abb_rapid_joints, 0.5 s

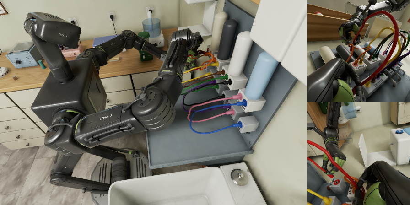R joints 113 12 -92 77 96 -40 -27, 577 124 264, 62 13 -77, 1 98 17, 0, tips 17 35 107, 19 51 108, 7 45 63, -10 44 56, -22 43 51. L joints 88 53 -116 77 52 59 27, 595 191 126, 58 -76 -30, 0 37 -93, 0, tips 18 -36 107, 19 -51 108, 6 -46 63, -10 -43 56, -22 -42 50. Torso joints 404. Base. Camera 329 -544 676, 2 70 -72, 99 -12 -9
T_ROB_R: MoveAbsJ [112.9,12.0,-92.4,77.2,95.6,-39.6,-26.9], vmax, fine, tool0;
T_ROB_R: g_MoveTo 0.0;
T_ROB_R: Set_thumb [17.2,35.1,107.0];
T_ROB_R: Set_index [19.3,50.7,108.0];
T_ROB_R: Set_middle [6.9,45.4,62.7];
T_ROB_R: Set_ring [-10.1,43.7,55.7];
T_ROB_R: Set_little [-22.4,42.5,50.8];
T_ROB_L: MoveAbsJ [88.1,53.5,-116.3,76.8,52.0,59.0,27.1], vmax, fine, tool0;
T_ROB_L: g_MoveTo 0.0;
T_ROB_L: Set_thumb [17.9,-35.9,106.8];
T_ROB_L: Set_index [19.2,-50.6,108.3];
T_ROB_L: Set_middle [6.4,-45.7,62.7];
T_ROB_L: Set_ring [-9.9,-43.5,55.9];
T_ROB_L: Set_little [-21.8,-42.4,50.2];
Set_torso [404.0];
Set_base [0.0,0.0,0.0];

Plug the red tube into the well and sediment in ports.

T_ROB_R: MoveAbsJ [112.9,11.9,-92.4,77.2,95.5,-39.6,-26.9], vmax, fine, tool0;
T_ROB_R: Set_thumb [18.3,45.5,101.6];
T_ROB_R: Set_index [21.3,40.8,101.8];
T_ROB_R: Set_middle [6.9,45.4,63.0];
T_ROB_R: Set_ring [-10.2,43.8,55.5];
T_ROB_R: Set_little [-22.1,42.5,51.0];
T_ROB_L: MoveAbsJ [87.9,51.3,-115.6,74.1,52.1,58.8,28.3], vmax, fine, tool0;
T_ROB_L: Set_thumb [19.0,-45.9,101.7];
T_ROB_L: Set_index [21.5,-40.7,101.3];
T_ROB_L: Set_middle [6.4,-45.7,62.8];
T_ROB_L: Set_ring [-10.1,-43.7,55.5];
T_ROB_L: Set_little [-22.1,-42.7,50.3];
Set_base [-0.2,0.0,0.0];
